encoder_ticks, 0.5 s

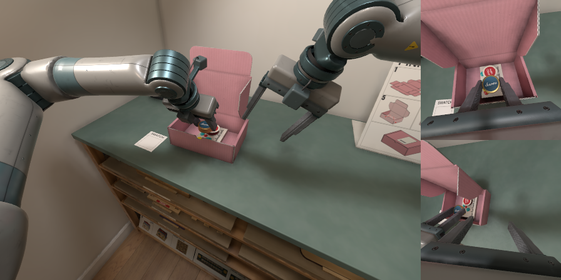R joints 111 33 -83 121 -85 80 -74, 536 -43 155, 32 27 -91, -20 -92 -34, 102. L joints 99 41 -83 130 68 -87 77, 595 133 90, 57 -12 -81, -21 -98 0, 49. Torso joints 549. Base. Head 12 40. Camera 138 18 424, 75 16 -65, 21 -98 0
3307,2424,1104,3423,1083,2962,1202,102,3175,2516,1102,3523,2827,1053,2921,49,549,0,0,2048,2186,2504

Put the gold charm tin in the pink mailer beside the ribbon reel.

3307,2424,1104,3423,1083,2962,1202,102,3117,2521,1074,3543,2750,1069,2940,39,549,0,0,2048,2186,2505
